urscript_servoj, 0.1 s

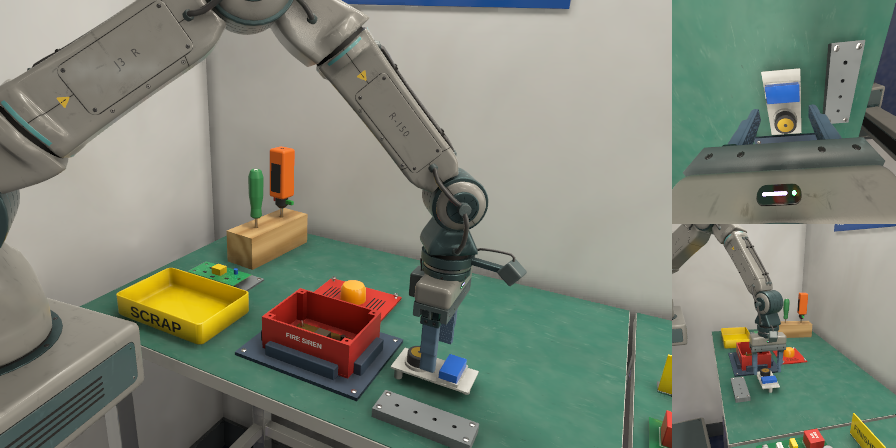R joints 46 48 -12 92 13 40 33, 392 -454 57, 0 -1 -100, -99 11 0, 70. Torso joints 548. Base. Camera -272 -551 486, 87 34 -35, 38 -93 4
servoj([0.7988, 0.8463, -0.2008, 1.6110, 0.2314, 0.6996, 0.5721])
rq_move(93)
set_torso([0.548])
set_base([0.000, 0.000, 0.0000])

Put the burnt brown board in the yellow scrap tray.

servoj([0.7624, 0.7549, -0.2204, 1.6601, 0.2192, 0.7448, 0.5964])
